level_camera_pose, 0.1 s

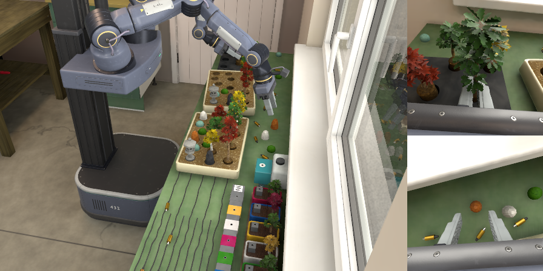R 267 830 1282, 32 94 -12, -36 0 -93, 46. L 175 855 1796, 85 50 -17, -20 1 -98, 6. Base. Camera 917, 0 60 80, 100 -1 0
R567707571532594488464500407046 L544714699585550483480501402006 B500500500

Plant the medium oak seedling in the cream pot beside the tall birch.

L544712699585550483480501402004
